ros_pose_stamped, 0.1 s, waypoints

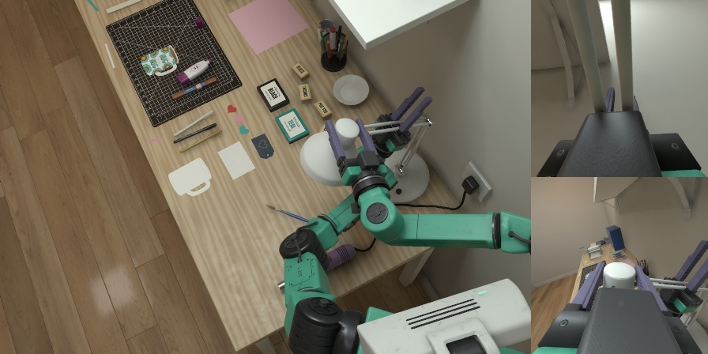R 487 260 432, 84 53 -15, 46 -82 -34, 56. L 609 122 413, 37 -38 85, -71 -71 -1, 17. Camera -66 151 1423, 36 21 -91, 31 -95 -10
right_pose: {position: {x: 0.4869, y: 0.2596, z: 0.4322}, orientation: {x: -0.754, y: -0.082, z: -0.586, w: 0.286}}
right_gripper: {position: 0.0556}
left_pose: {position: {x: 0.6086, y: 0.1220, z: 0.4126}, orientation: {x: 0.253, y: -0.109, z: 0.889, w: 0.367}}
left_gripper: {position: 0.0173}

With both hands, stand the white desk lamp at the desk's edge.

right_pose: {position: {x: 0.4864, y: 0.2599, z: 0.4882}, orientation: {x: -0.753, y: -0.081, z: -0.586, w: 0.286}}
right_gripper: {position: 0.0473}
left_pose: {position: {x: 0.6094, y: 0.1216, z: 0.4707}, orientation: {x: 0.254, y: -0.106, z: 0.887, w: 0.370}}
left_gripper: {position: 0.0000}
